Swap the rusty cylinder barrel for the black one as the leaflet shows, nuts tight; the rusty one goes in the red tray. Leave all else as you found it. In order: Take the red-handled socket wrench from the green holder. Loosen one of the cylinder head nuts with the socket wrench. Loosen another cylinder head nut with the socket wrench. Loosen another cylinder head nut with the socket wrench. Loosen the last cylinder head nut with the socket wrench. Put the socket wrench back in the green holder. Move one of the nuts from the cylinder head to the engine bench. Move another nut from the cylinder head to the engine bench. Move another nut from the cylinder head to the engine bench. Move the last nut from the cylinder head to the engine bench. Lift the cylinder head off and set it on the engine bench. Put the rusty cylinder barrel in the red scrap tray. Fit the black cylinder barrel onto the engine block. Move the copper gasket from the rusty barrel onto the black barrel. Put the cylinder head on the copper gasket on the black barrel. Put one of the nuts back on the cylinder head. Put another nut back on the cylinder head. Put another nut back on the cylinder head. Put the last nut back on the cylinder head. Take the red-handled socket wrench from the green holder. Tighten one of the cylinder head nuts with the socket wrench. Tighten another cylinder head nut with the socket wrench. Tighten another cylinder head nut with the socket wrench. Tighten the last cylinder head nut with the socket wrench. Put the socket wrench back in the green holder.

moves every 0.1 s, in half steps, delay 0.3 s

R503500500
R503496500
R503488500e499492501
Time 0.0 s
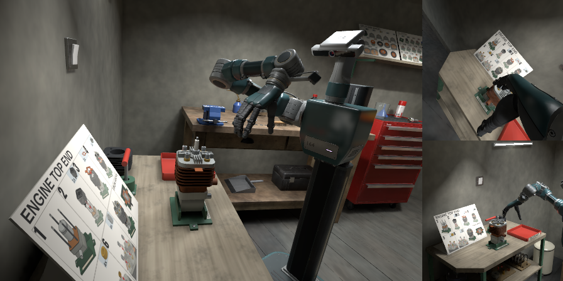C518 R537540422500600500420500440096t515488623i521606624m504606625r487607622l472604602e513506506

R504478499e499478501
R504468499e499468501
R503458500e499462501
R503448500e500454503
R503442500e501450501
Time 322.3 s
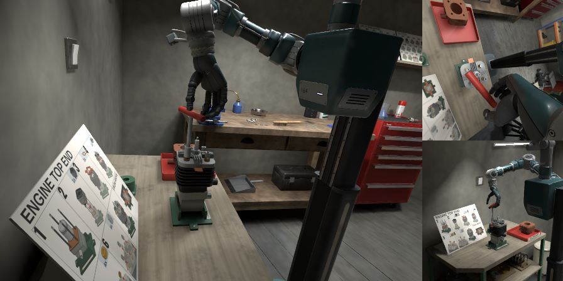C518 R492526407482586452564547561038t515520624i521573625m503573625r487573621l473576609e497454489

hold
R504500499
hold
R485500478500498500500
R450500442500494500500
R416502442500490500500
R391502485500488500500
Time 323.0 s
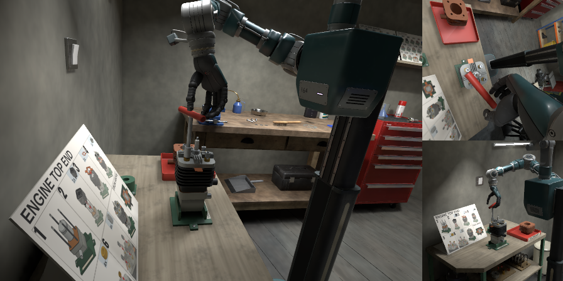C518 R492526407483586452564547561038t515520624i521573625m503573625r487573621l473576609e497454489

R407500553501488501500
R450498606500488503500
R516498615499488501500e515488602
R576498594500490500500
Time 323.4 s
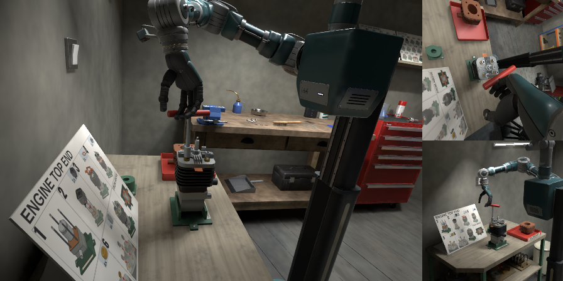C518 R472527402487587452559546566038t515520624i521573625m503573625r487573621l473576609e494460482

R611498535500490500500
R618500470500488500500r500501500
R587500414503488500500
R532500380503488500500
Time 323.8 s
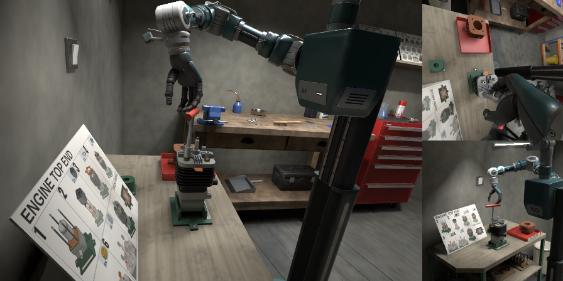C518 R482527422490586450553547570038t515520624i521573625m503573625r487573621l473576609e498457501

R470502385501488499500
R417502419499488499500e489522413
R393500481497488500500
R397498546499488501500
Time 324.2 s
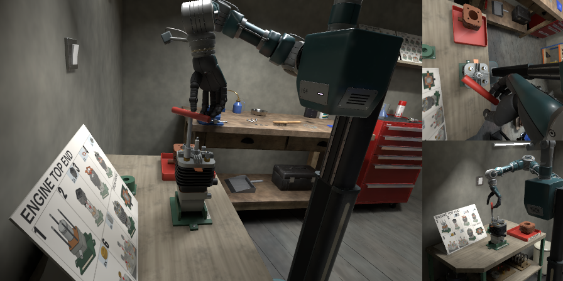C518 R493527403494586450547546575038t515520624i521574625m504574625r487574621l473576609e496456488

R437500593499490501500
R496498617499490501500
R559498599499488501500
R608498555501488501500e518482571
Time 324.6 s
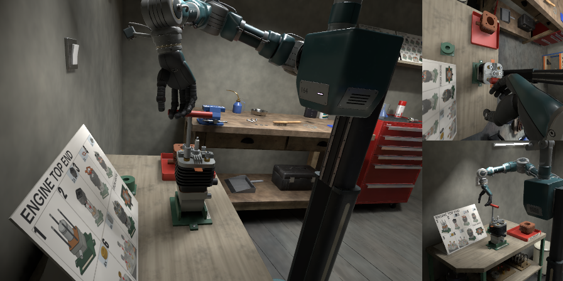C518 R472527403500586450541546578038t515520624i521573625m503573625r487574621l473576609e494460478

R619500488503488500500e508480509
R601500426501488499500e494486442
R548502388501488499500e486498402
R487502379501488499500
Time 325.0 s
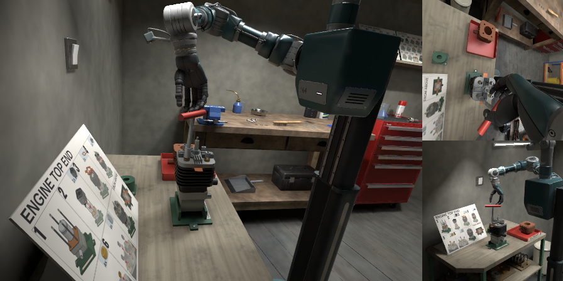C518 R488527419503586449534547582038t515520624i521573625m503573625r487574621l473576609e497457497

R433502409500488500500
R395500462499488501500
R393498528499490501500
R422498583499490501500
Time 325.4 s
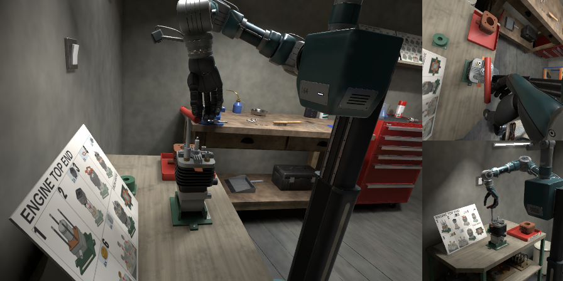C518 R489527396508587451527546585038t515520624i521574625m504573625r487574621l473576609e495458476

R478498613499488501500e504492593
R543498611500488500500
R595498570500488500500
R621500508500488500500
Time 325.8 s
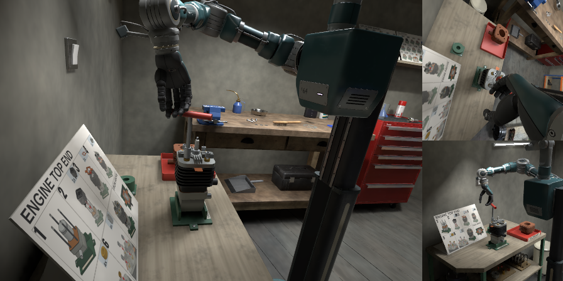C518 R473527409512586451520547586037t515520624i521573625m503573625r487573621l473576609e494460485

R609500443500488500500
R567502394503490500500
R507502380501490499500e490504385
R444502396501488499500
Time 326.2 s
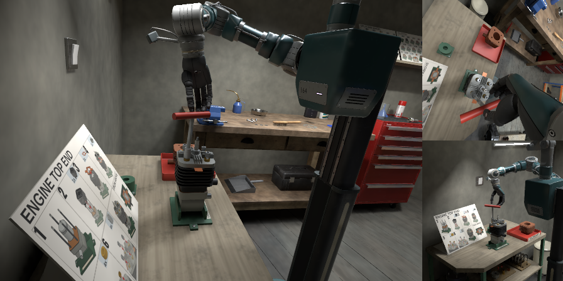C518 R493527415516586451512547587038t515521624i521573625m503573625r487574621l473576609e496457493

R403500449500488500500
R388500510499488501500
R414500569497488500500
R462498611499490501500
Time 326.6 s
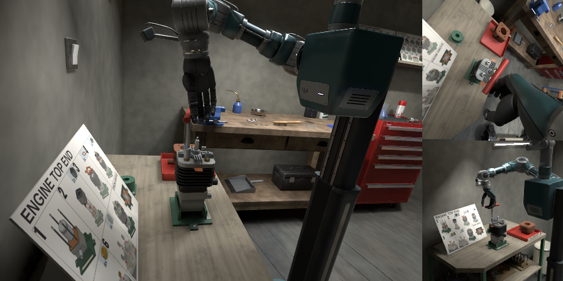C518 R489528395520587454506546589038t515520624i521573625m504573625r487574621l473576609e495459475

R526498614499490501500
R585498585500488500500e515480596
R611498526500488500500e512480541
R608500457501488501500e502484473
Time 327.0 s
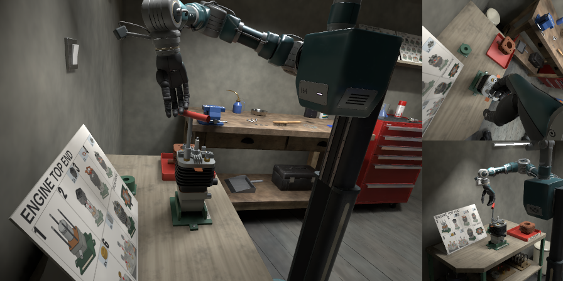C518 R476528413524586455498547588038t515521624i521573625m503573625r487573621l473576609e494461488

R566506433515490507500
R511516462539494521500
R470522498556498535500
R460526513561500541500
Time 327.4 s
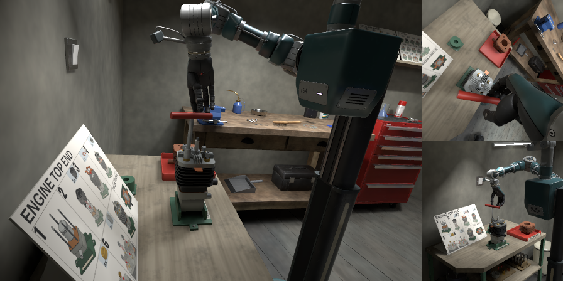C518 R496528411525588460489544589038t515521624i521573625m503573625r487574621l473576609e495457486

R470520512550500532500
R486510505527500516500
hold
hold
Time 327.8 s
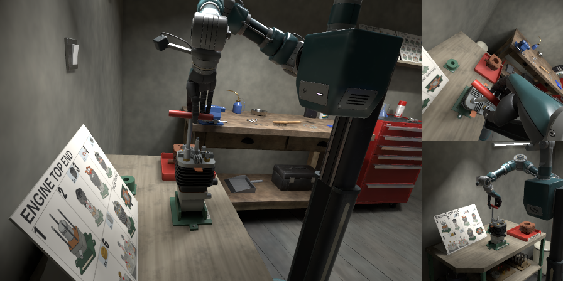C518 R488534413502600497483503598038t515520624i521573625m504573625r487574621l473576609e498454464

hold
hold
hold
hold
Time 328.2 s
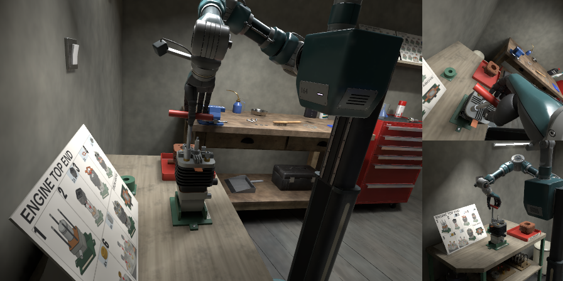C518 R488534414501600501483500599038t515520624i521573625m503573625r487574621l473576609e498454462

Rt500505500i500495500m500496500r500496500l500495500
hold
Ri500495500m500496500r500495500l500495500
Rt500504500i500495500m500496500r500496500l500495500
Ri500495500m500496500r500496500l500495500
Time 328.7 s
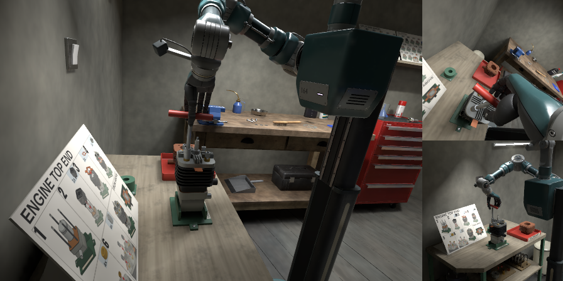C518 R488534413501600500483500599033t515523624i521571625m504571625r487572621l473573609e498454462

Rt500503500i500495500m500496500r500496500l500495500
Rt500504500i500495500m500496500r500496500l500495500
Ri500495500m500496500r500496500l500495500
Rt499504500i500495500m500496500r500496500l500495500
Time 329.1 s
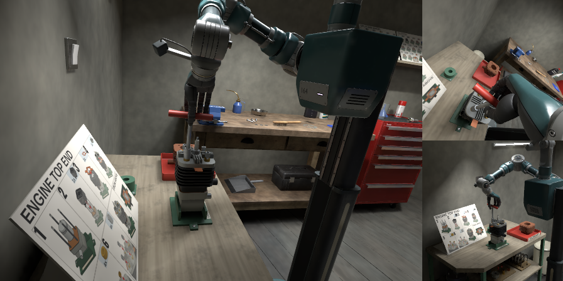C518 R488534413501600500483500599023t515527624i521564625m504566625r487567621l472567609e498454462

Rt499504500i500495500m500496500r500496500l500495500
Rt500504500i500495500m500496500r500496500l500495500
Rt500504500i500495500m500496500r500496500l500495500
Rt501500500i500494500m500496500r500495500l500495500
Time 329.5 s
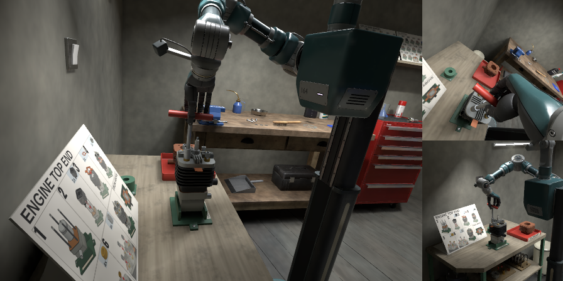C518 R488534414501600500483500599015t515531624i521559625m504562625r487562621l472561609e498454462

Ri500499500m500496501r500495500
Rt500500499i500500499m500496500r500495500
Rm500495500r500496500
Rt500508498i500494498m501499499r500494500l500496500
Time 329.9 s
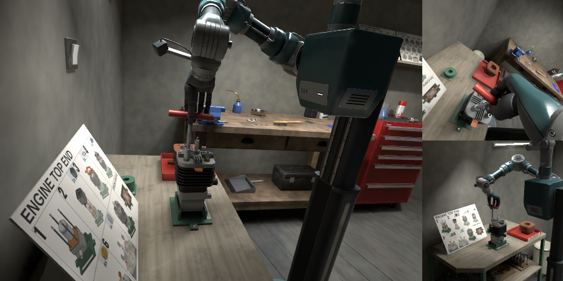C518 R488534413501600500483500599009t515532625i521554627m504557625r487556621l472555609e498454462

Rt502520494i499486496m501497498
Rt503532487i498481493m501494496l501497500
Rt504535484i498480491m500492496l502497499
Rt503536483r501495498
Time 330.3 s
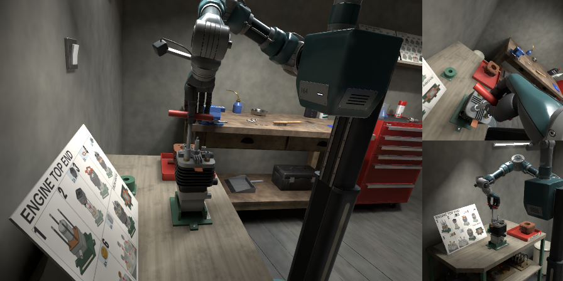C518 R488534413501600500483500599005t515533624i521554625m504553625r487550622l472552610e498454462

Rm500497499
Ri497481491r501495498
Rl502497499
hold
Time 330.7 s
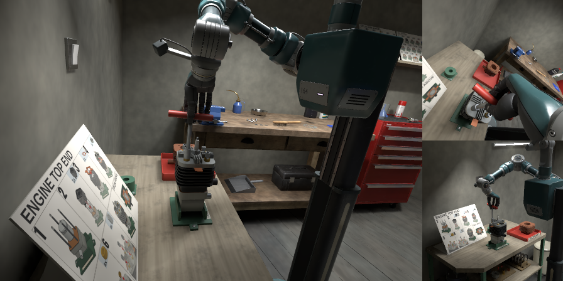C518 R488534413501600500483500599001t517534624i521552625m504549623r487548622l472551610e498454462

R503498500501510501500
R501498501501532501500
R503498503503558500500
R504500502501580499500e494518494
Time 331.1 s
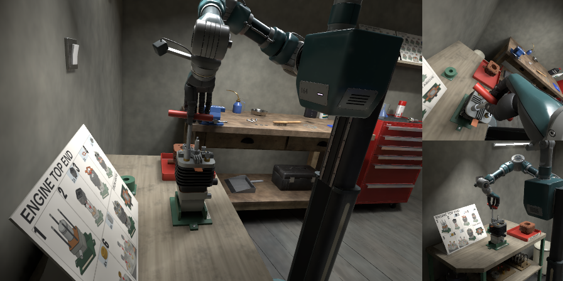C518 R488534413501600500483500599001t517534624i522552626m504549623r487547622l472550610e498454462

R506500500500592500500t502535483i497480490m500498499l503497499
R506498500501598501500
R506500500501598499500
R506500500501598499500
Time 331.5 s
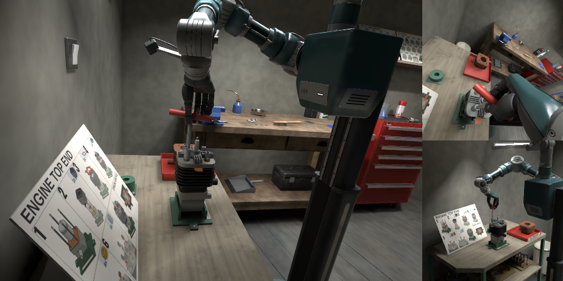C518 R488534413501600499520500598001t517534624i522552625m504549623r487547622l472550610e497456462

R506500500500598500500
R507500499500598500500t502534484m501499500e493502554
R506500497501598499500
R504500496501600499500l504495498
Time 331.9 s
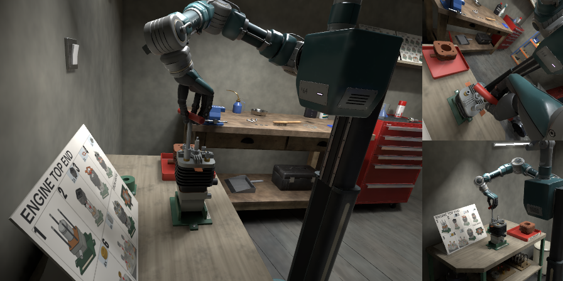C518 R488534414500600499583500555001t516534624i521551625m504550623r487547622l472551610e495460470

R504500496499600499500
R503500497499600499500e510482577
R502500496500592497500i498482492r502493496l503492497
R502500496500578497500
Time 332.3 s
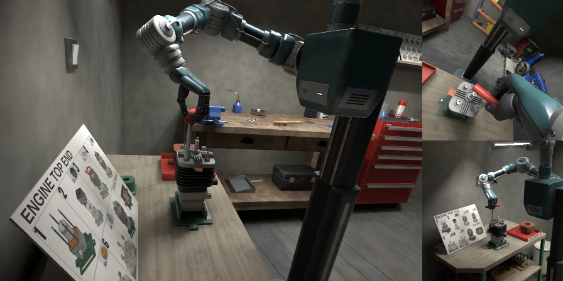C518 R489534413499600500600501498002t516534624i521551625m504550624r487548622l472553611e494459480

R500500497499558499500
Ri498485493m500499500l503488496
R499500499500512500500
hold
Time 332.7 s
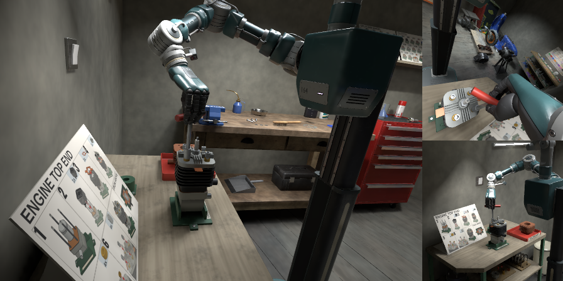C518 R489534413500600499577500436002t513532624i522548625m504550624r487550623l473558612e498454495

Rt507537483i500486493
R496500498499486499500t504522493i501491496m500499499r501495498l500495499
R496500501501450499500t500502500i500499500m500499500r500499500l500499500
R496500501501438499500t499499500i498501500m500501500r500501500l500501500
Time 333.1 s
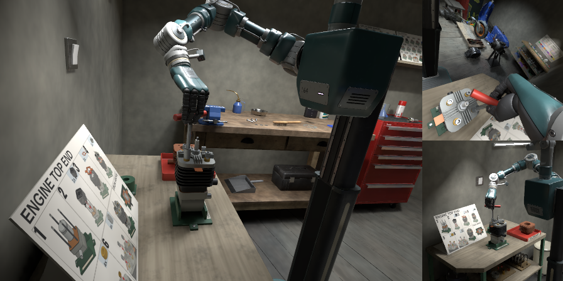C518 R489534413499600499572500431003t512532624i519549625m504551625r487551623l472559612e498453496

R499500499501460499500t499498500i499500499m500501500r500502500l501502500
R503500500500486500500t499498499i499501499m500502500r500503500l501504500
Rt499498500i499501500m500503500r500504500l501504500
Rt500494500i499511500m500509500r500510499l501510498
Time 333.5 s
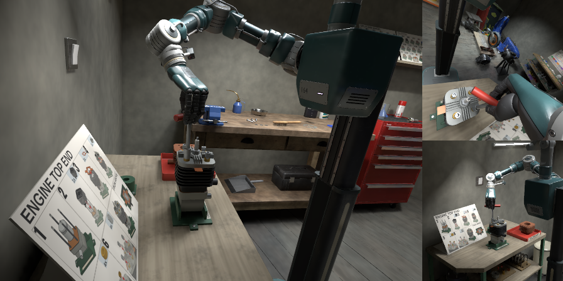C518 R488534413500600500588500452006t513530625i520551626m504552625r487550623l473558612e496456490

Rt502491500i501516500m500512500r500516499l500510499
Rt502490500i502517500m500516500r499516501l499510499
Rt502495500i502513500m500512500r501509500l500506499
Rt501499500i501506500r500507499l499505499
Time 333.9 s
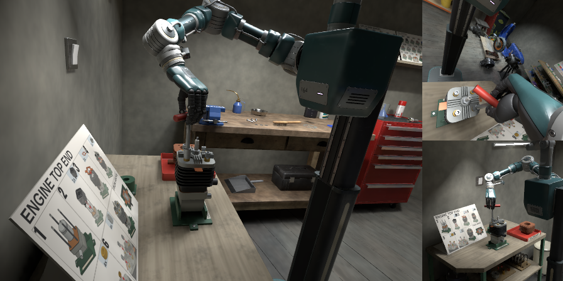C518 R488534414500600500590500457013t512527625i518555625m504556625r487556622l474564611e495457489

hold
hold
Rr500501500
hold
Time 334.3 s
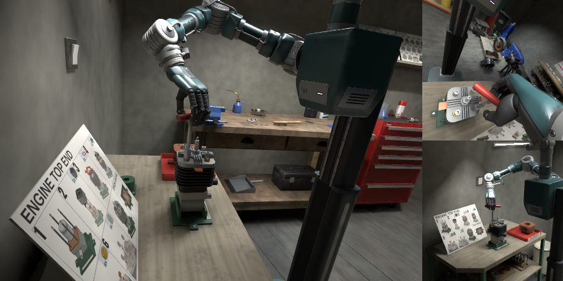C518 R488534413500600500590500457038t515519625i520573625m504573625r487572622l473575610e495457489

hold
Ri501500500
R502500496
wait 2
R504498499
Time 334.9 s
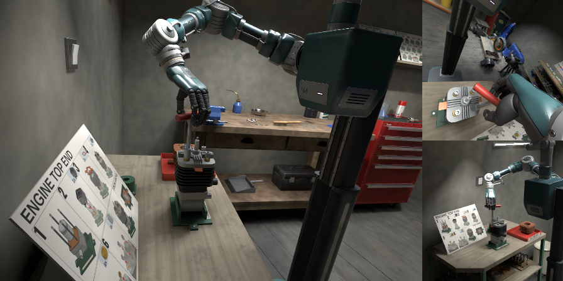C518 R488534413500600500590500457038t515520625i521573625m504573625r487574621l472576610e495457489

hold
R503494497
R503482497
R503468497500498500500
R504460499500490500500
